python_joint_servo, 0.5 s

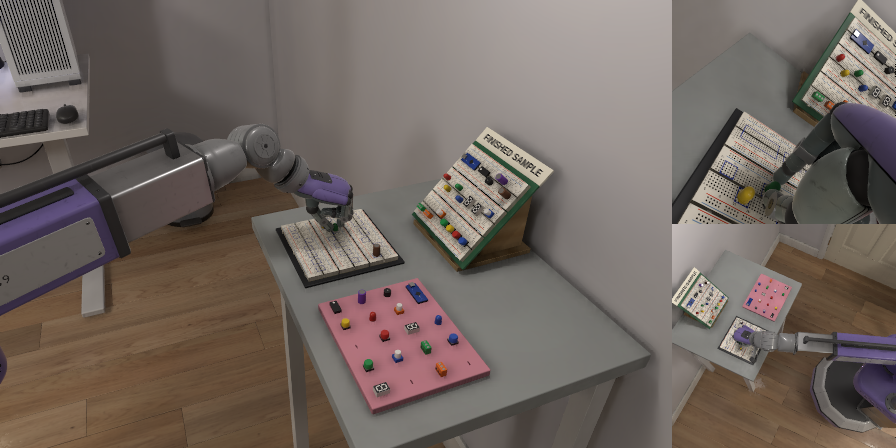R joints -39 94 119 -21 -54 34, 643 427 833, 11 6 -99, 97 20 12, 0, tips 16 38 122, 16 60 122, 7 33 79, -8 29 71, -17 31 63. Torso joints 480. Camera 597 -387 1379, 5 83 -56, 100 -7 -1
arm.servo_j([-0.680, 1.635, 0.119, -0.368, -0.944, 0.599])
arm.gripper.move(0.000)
arm.move_thumb(0.016, 0.038, 0.122)
arm.move_index(0.016, 0.060, 0.122)
arm.move_middle(0.007, 0.033, 0.079)
arm.move_ring(-0.008, 0.029, 0.071)
arm.move_little(-0.017, 0.031, 0.063)
torso.move(0.480)

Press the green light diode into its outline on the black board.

arm.servo_j([-0.680, 1.632, 0.118, -0.368, -0.941, 0.598])
arm.move_thumb(0.016, 0.047, 0.119)
arm.move_index(0.017, 0.053, 0.120)
arm.move_middle(0.007, 0.033, 0.077)
arm.move_ring(-0.008, 0.029, 0.069)
arm.move_little(-0.016, 0.031, 0.063)
